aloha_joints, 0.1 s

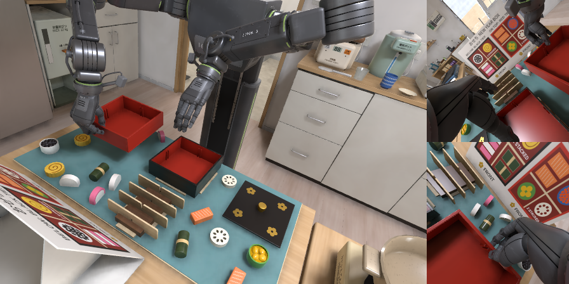R joints 98 28 -117 85 91 -62 47, 541 -121 850, -46 -9 -88, 87 14 -47, 2, tips 13 31 104, 21 45 106, 3 44 105, -11 41 103, -23 41 92. L joints 115 33 -124 137 52 -72 113, 419 86 921, 0 0 -100, -100 0 0, 81, tips 13 10 103, 18 -89 104, 3 -90 105, -11 -90 102, -24 -88 86. Torso joints 676. Base. Camera 927 381 1281, -75 -31 -59, -48 86 17
[2.011, 0.573, -2.160, 2.385, 0.912, -1.257, 1.979, 1.00, 0.013, 0.010, 0.103, 0.018, -0.089, 0.104, 0.003, -0.090, 0.105, -0.011, -0.090, 0.102, -0.024, -0.088, 0.086, 1.702, 0.493, -2.037, 1.485, 1.597, -1.079, 0.824, 0.02, 0.013, 0.031, 0.104, 0.021, 0.045, 0.106, 0.003, 0.044, 0.105, -0.011, 0.041, 0.103, -0.023, 0.041, 0.092, 0.676, 0.000, 0.000, 0.000]

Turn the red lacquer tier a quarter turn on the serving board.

[2.010, 0.574, -2.161, 2.385, 0.912, -1.256, 1.979, 1.00, 0.013, 0.010, 0.103, 0.018, -0.089, 0.104, 0.003, -0.090, 0.105, -0.011, -0.090, 0.102, -0.024, -0.088, 0.086, 1.628, 0.469, -2.049, 1.437, 1.556, -1.026, 0.809, 0.00, 0.012, 0.052, 0.095, 0.017, 0.033, 0.101, 0.003, 0.041, 0.103, -0.010, 0.037, 0.102, -0.023, 0.041, 0.091, 0.676, 0.000, 0.000, 0.000]
